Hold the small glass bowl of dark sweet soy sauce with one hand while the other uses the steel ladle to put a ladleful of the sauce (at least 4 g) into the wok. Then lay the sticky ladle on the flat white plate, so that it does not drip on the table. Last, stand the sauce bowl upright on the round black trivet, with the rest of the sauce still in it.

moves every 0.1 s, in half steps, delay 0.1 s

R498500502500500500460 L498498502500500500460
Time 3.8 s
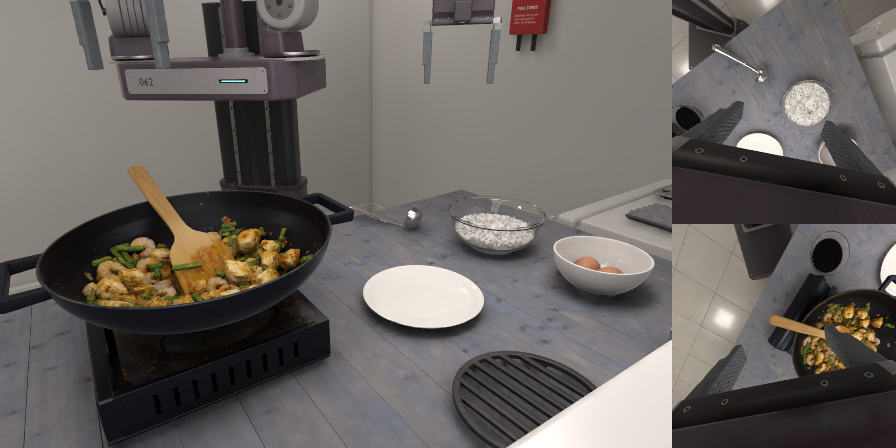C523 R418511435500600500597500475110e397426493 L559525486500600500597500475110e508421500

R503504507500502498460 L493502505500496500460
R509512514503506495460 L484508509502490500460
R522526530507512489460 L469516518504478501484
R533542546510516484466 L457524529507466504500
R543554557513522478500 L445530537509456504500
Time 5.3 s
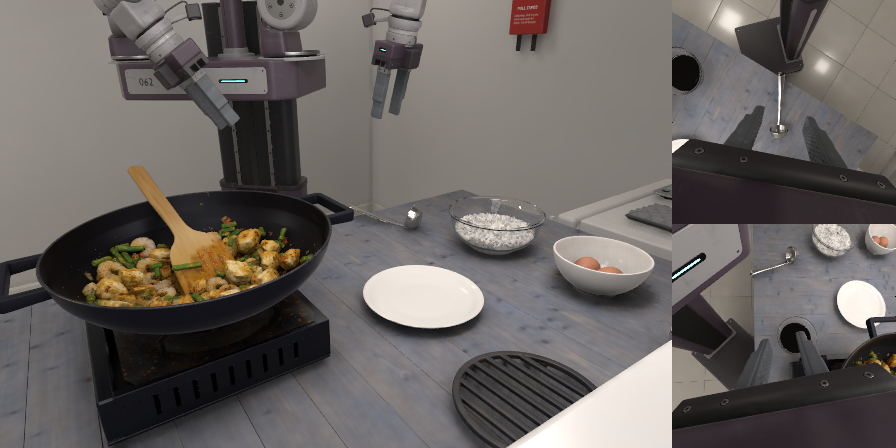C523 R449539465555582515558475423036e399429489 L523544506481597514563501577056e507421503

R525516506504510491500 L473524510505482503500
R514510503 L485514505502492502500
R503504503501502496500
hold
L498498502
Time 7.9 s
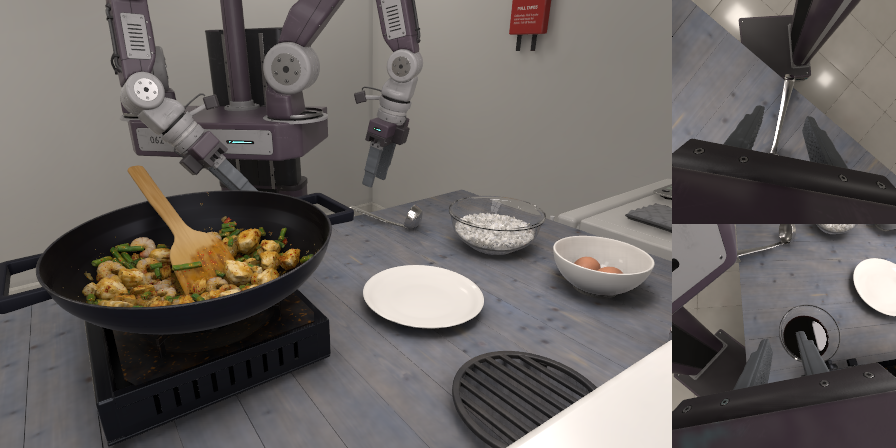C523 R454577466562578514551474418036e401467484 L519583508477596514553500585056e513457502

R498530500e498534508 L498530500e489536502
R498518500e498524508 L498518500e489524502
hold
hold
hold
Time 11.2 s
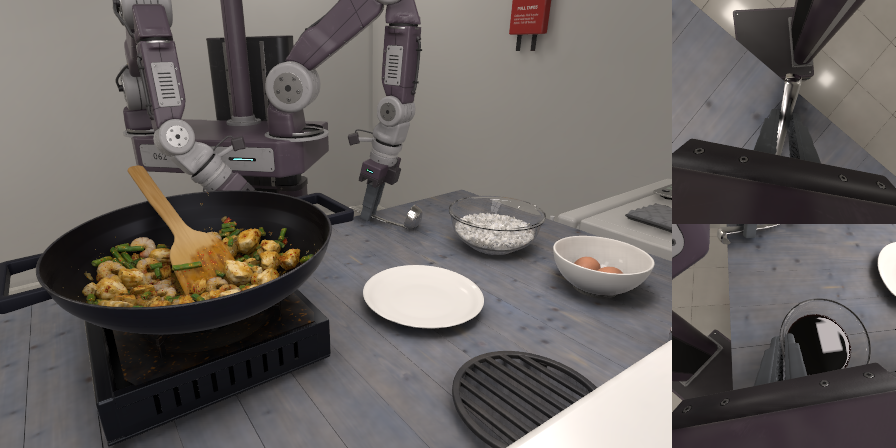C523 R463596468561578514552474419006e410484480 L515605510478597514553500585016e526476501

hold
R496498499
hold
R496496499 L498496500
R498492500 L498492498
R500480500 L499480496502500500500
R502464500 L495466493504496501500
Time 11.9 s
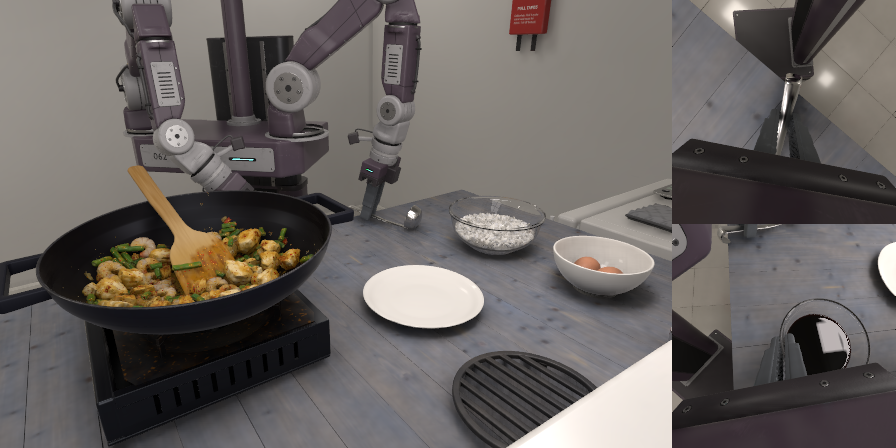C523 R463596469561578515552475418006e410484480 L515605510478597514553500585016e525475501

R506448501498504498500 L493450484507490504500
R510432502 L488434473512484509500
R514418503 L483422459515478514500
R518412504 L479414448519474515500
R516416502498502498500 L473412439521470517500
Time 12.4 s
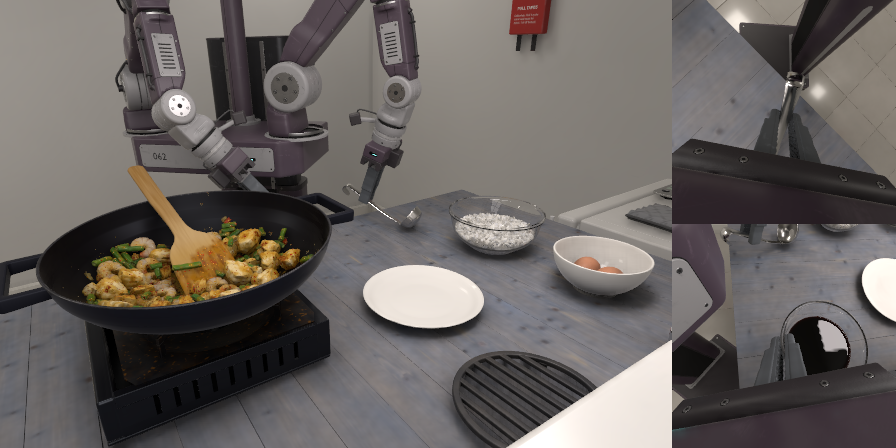C523 R466579469561578513550475417006e407471492 L513588503469593521542493591016e510464495

R513422497 L470412434522468519500
R510426494 L467414429522468521500
R508432490500500498500 L465416427519468523500
R503442486500502498500 L462418424519468523500
R500448484 L460420423519468523500
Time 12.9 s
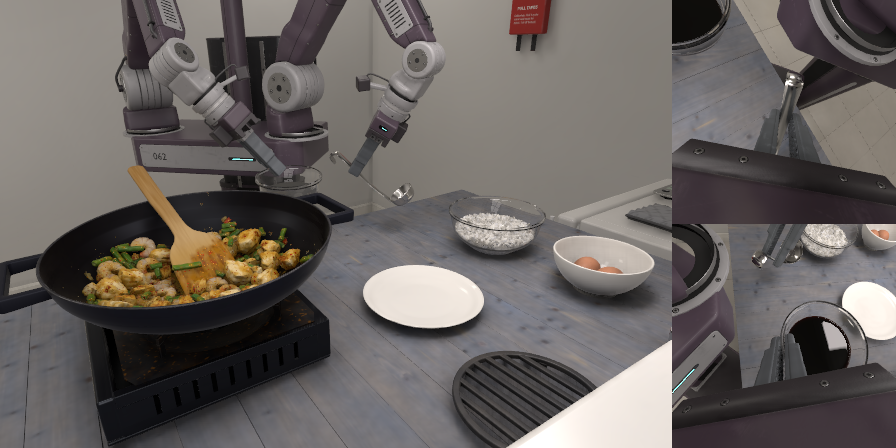C523 R469562468561578513549475417006e403465499 L506567487451582528521480596016e504463490

R494454480 L458420421519468523500
R493460478498502500500 L457422419519468523500
R490464473 L455424418518468522500
R488468471 L453426418517468524500
R485474468498502498500 L453426418517468526500
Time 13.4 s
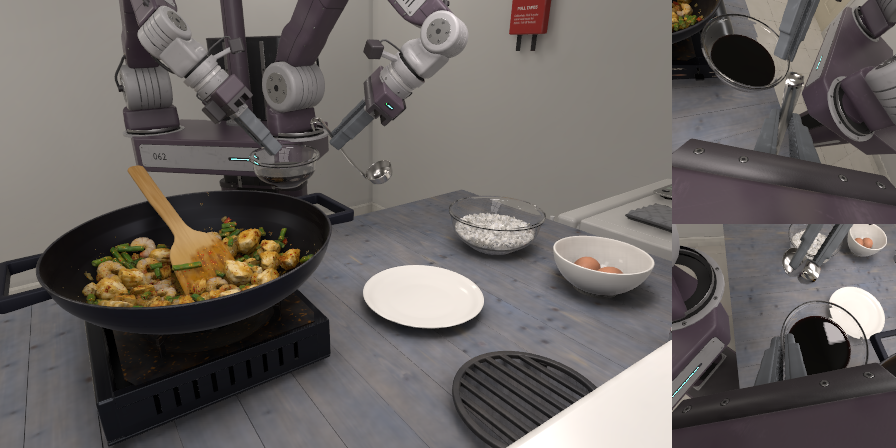C523 R468550462561578512548475416006e400463501 L494545463427565523497464593016e504466482

R483478467 L451426415517466526500
R479480465 L450428415515466526500
R478480462 L448430414515466526500
R476482462 L446432414514466528500
R476482460498502500500 L444432413514464530500
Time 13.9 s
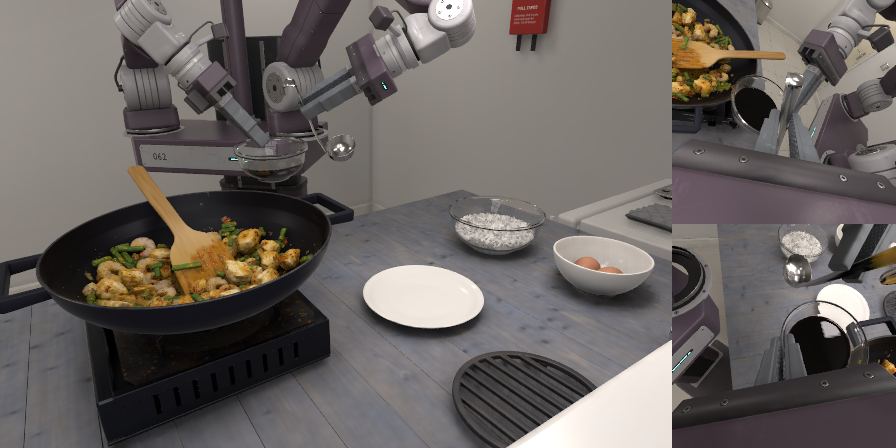C523 R463545453562578511547475415006e398464498 L482528443412546510483450585016e503468478

R478478460 L443434415514462530500
R481474465498502498500 L443438417514462530500
R484474472 L442446419513462532500
R488478481 L444454422513462534500
R492484490 L450466431509464531500
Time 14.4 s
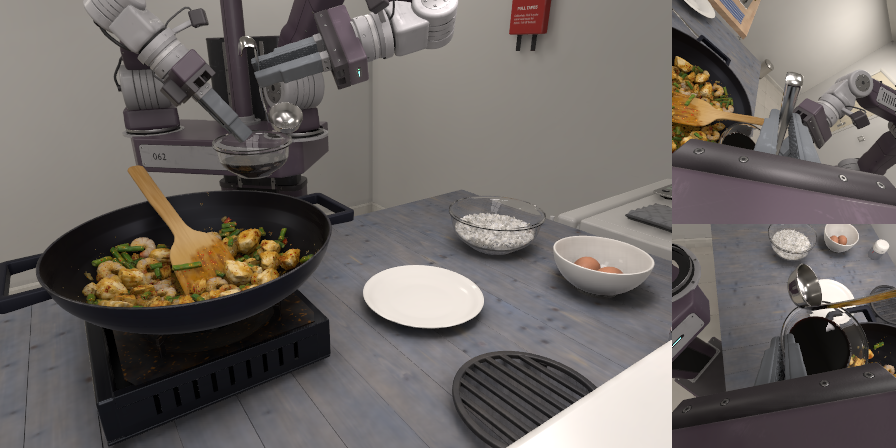C523 R458540443562578511546475415006e397467493 L467512420404522485474434570016e499467476

R497490497 L459482446508468526500
L471496463508476520500
R500494502 L482504478506484512500
L492506490503492505500
L496502499502496502500
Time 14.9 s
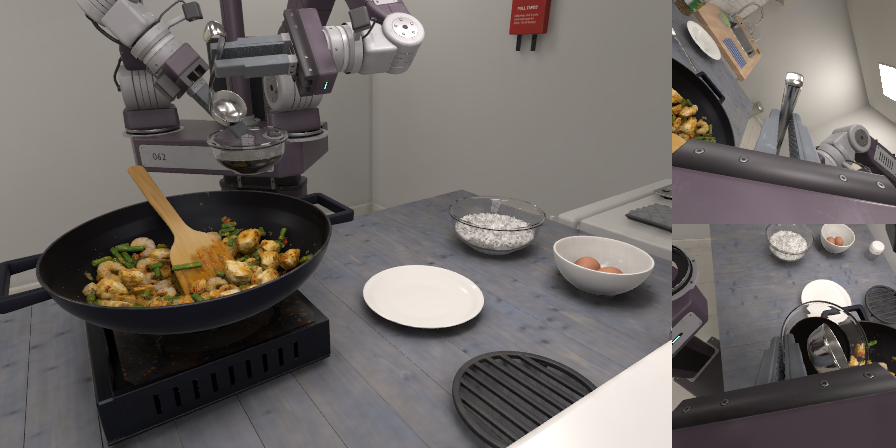C523 R457538441562578511546475415006e396467492 L458508407407504463473424559015e495466475

hold
R497498503496500499500
hold
hold
hold
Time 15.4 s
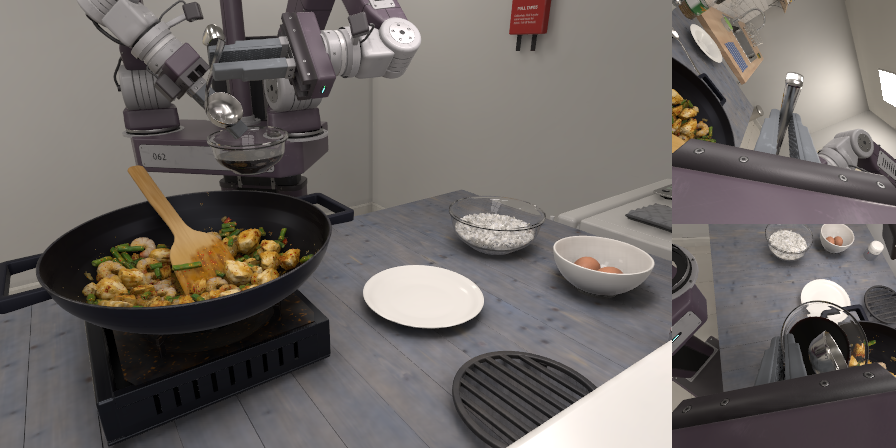C523 R457539441562578510546474415006e396467493 L458508406408503462473423558015e495466475

hold
R499494504 L497496503
L497496505
hold
hold
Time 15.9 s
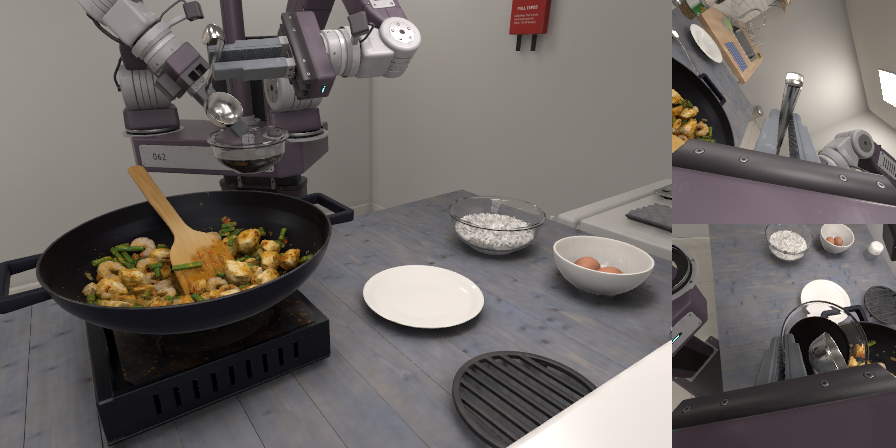C523 R458538441562578510546474415006e396467493 L457508406408503462473423558015e495466475

hold
L502504502
L505510503502500500500
L511522505504500501500
L515532505504498501500
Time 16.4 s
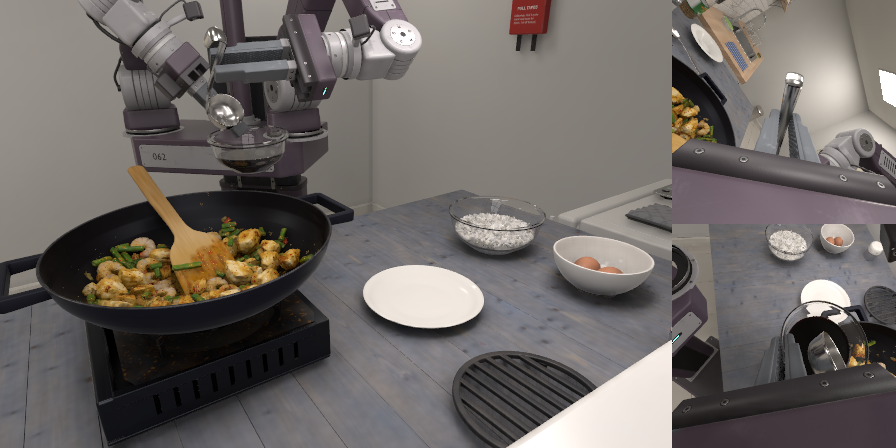C523 R458538441562578510546474415006e396467493 L458510406408503462473423558015e495466474

L520542504506498501500
L520548504508498502500
L515542505503498497500
L511530507496498491500
L502512509485498484500
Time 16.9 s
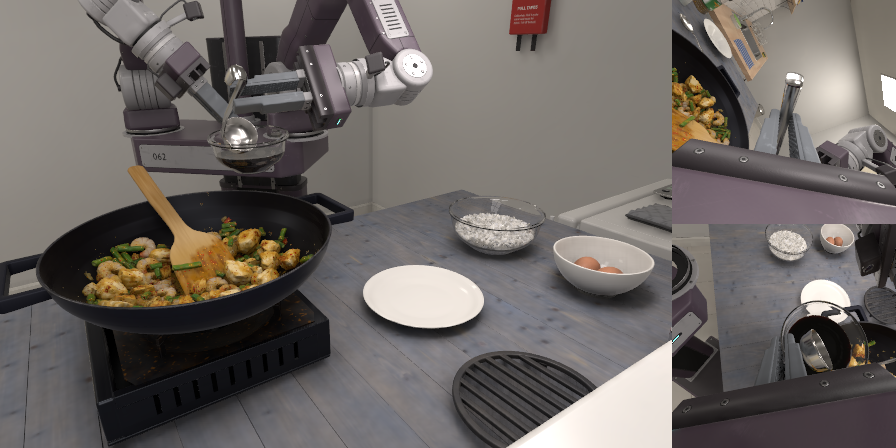C523 R458538441562578510546474415006e396467493 L464521407408505460472421554015e501471470

L493494513476498478500
L486482517468500470500
L483474521465500465500
L481470522463500465500
L478470524460500466500
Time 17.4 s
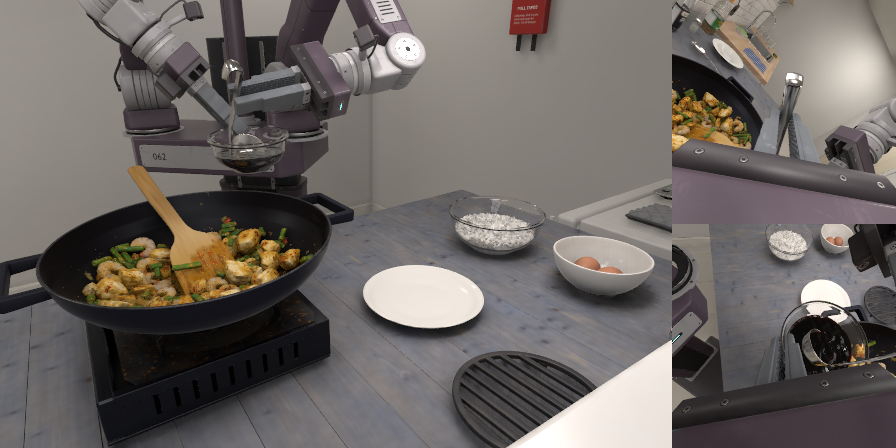C523 R458538441562578510546474415006e396467493 L462519410412516456454447571016e494463480

L477468521462500467500
L476462517466498468500
L480450506472490471500
L486440489477480476500
L497440460484470482500
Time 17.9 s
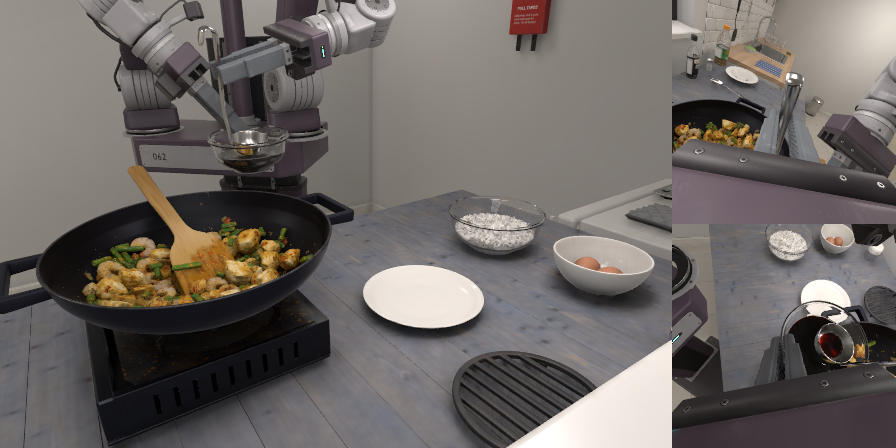C523 R458538441562578510546474415006e396467493 L457510413419525447442483580016e484456493

L504448435492464488500
L516472420505466497500
L526502414515468507500
R500498500 L533532417525472518500
L537552426534476524500
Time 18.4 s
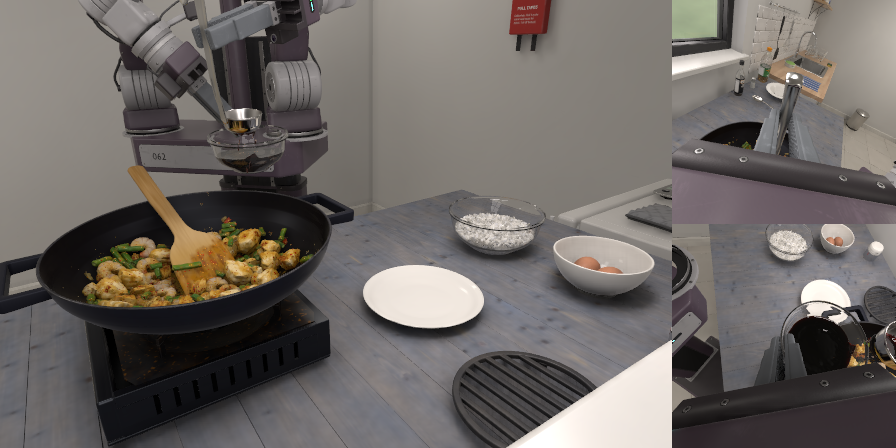C523 R457538442562578510546474415006e396467493 L459502396439531427422490562016e478454499

L536560439539480529500
L534560450538482531500
L529556461540488534500
L525550469541494536500
L524546475543496536500
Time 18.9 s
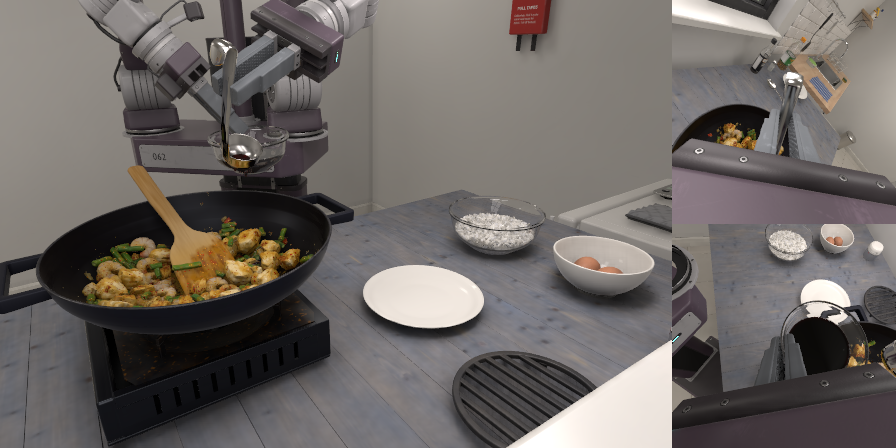C523 R458538441562578510546474415006e396467493 L468516380441540430421452539015e486461481

L521544478543498538500
L516546485543498538500
L513548489541498538500
L508548492541500538500
L505548495542500540500
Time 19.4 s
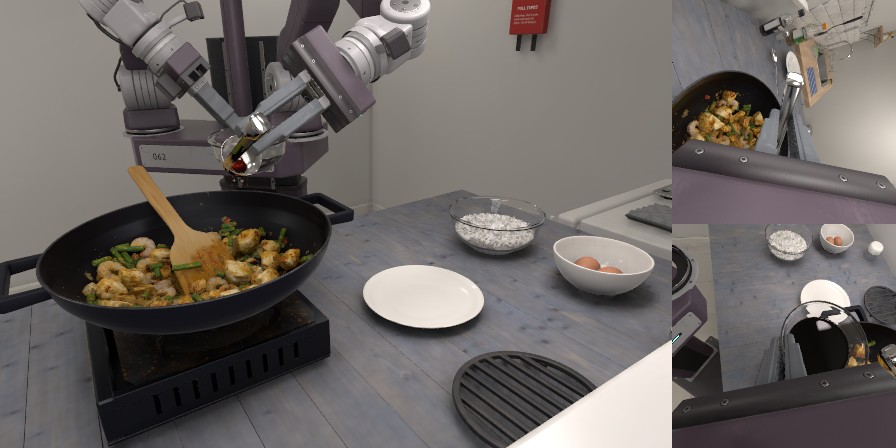C523 R458538441562578510546474415006e396467493 L473529374427542445444418512016e496475464

L502550498542498540500
L499550504541498538500
L496544507537500535500
L494536507532500530500
L494526507522500521500
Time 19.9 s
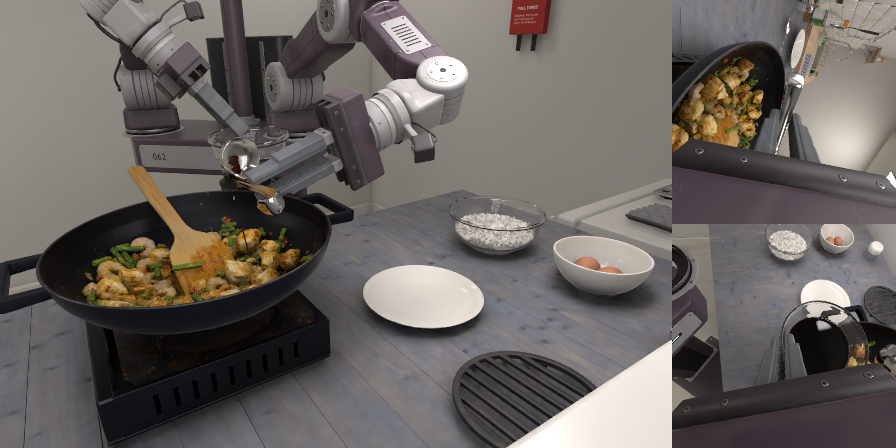C523 R458538441562578510546474415006e396467493 L474543373414532460476406477016e505494452

L494516507513500513500
L497506505507500506500
hold
hold
hold
